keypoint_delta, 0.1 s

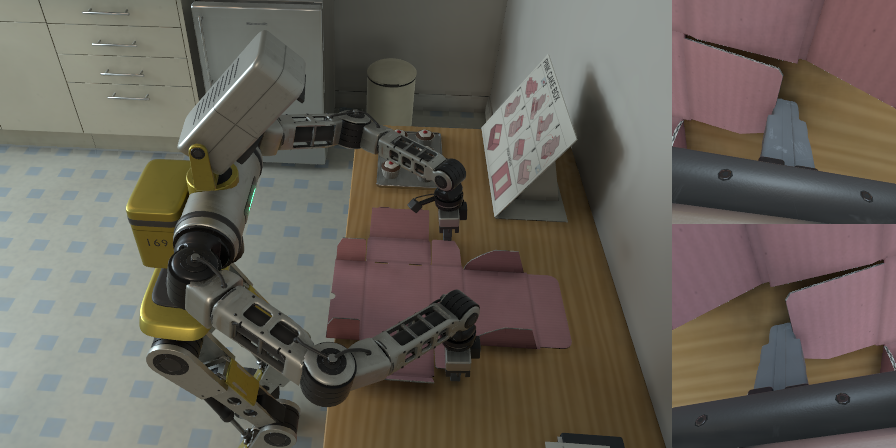R 239 1125 745, 9 100 -1, 8 0 100, 0. L 274 1124 1148, 9 100 0, 8 0 100, 0. Base. Camera 1140, -1 68 73, 100 1 0

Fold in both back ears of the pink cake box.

R500481505501500501501500501 L499481495501501499501501499 B500500500
